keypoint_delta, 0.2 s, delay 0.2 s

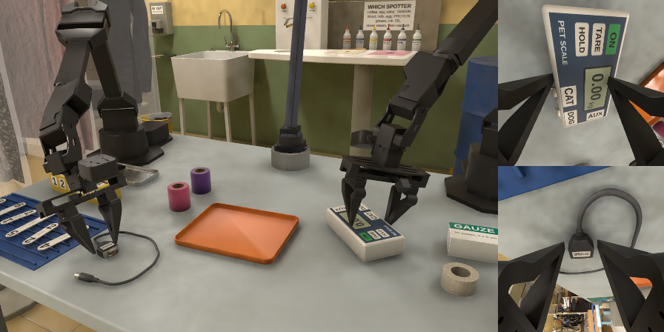R -266 379 637, 33 90 -27, 64 -1 77, 40. L 198 359 655, -25 97 -5, -94 -26 -21, 66. Camera 397, -1 36 93, 100 3 0

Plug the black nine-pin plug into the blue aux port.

R501500500503499502498499496 L500500500495499499503502501
